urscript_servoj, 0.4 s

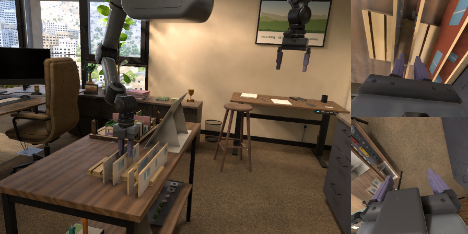R joints -34 127 9 125 -49 9 143, 367 -388 480, 0 0 -100, 0 -100 0, 94. L joints 7 30 -123 95 24 -64 -64, -89 124 98, 0 0 -100, 32 -95 0, 28. Torso joints 767. Base. Camera -880 -625 544, 81 53 -25, 55 -83 5
servoj([-0.5862, 2.2129, 0.1588, 2.1849, -0.8559, 0.1543, 2.4893]) # right
rq_move(0) # right
servoj([0.1199, 0.5313, -2.1548, 1.6624, 0.4196, -1.1159, -1.1186]) # left
rq_move(179) # left
set_torso([0.767])
set_base([0.000, 0.000, 0.0000])

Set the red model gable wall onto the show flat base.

servoj([0.1004, 0.5203, -2.1249, 1.6101, 0.3838, -1.0806, -1.1025]) # left
set_base([0.000, 0.000, -0.0001])
